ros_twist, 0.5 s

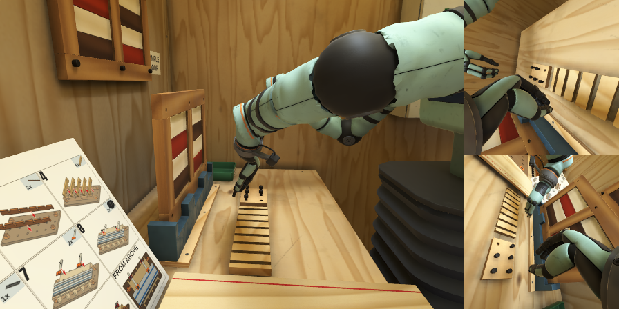R 460 -290 167, 14 -2 -99, 57 82 6, 22, tips 12 22 105, 18 57 105, 4 57 105. L 496 -86 101, 42 1 -91, 32 93 15, 2, tips 13 -31 104, 18 -43 103, 3 -50 105. Base. Camera 451 593 353, 9 -97 -24, -100 -9 -1

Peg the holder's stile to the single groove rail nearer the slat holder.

right_twist: {linear: {x: -0.040, y: 0.000, z: -0.160}, angular: {x: -0.13, y: 0.02, z: 0.62}}
right_gripper: {position: 0.022}
right_thumb: {thumb_x: 0.000, thumb_y: 0.000, thumb_z: 0.000}
right_index: {index_x: 0.000, index_y: 0.000, index_z: 0.000}
right_middle: {middle_x: 0.000, middle_y: 0.000, middle_z: 0.000}
left_twist: {linear: {x: 0.051, y: 0.132, z: -0.007}, angular: {x: 0.02, y: -0.61, z: -0.40}}
left_gripper: {position: 0.001}
left_thumb: {thumb_x: -0.002, thumb_y: 0.008, thumb_z: 0.002}
left_index: {index_x: 0.000, index_y: -0.004, index_z: 0.002}
left_middle: {middle_x: 0.000, middle_y: 0.000, middle_z: 0.000}
cmd_vel: {linear: {x: 0.000, y: 0.000}, angular: {z: 0.000}}
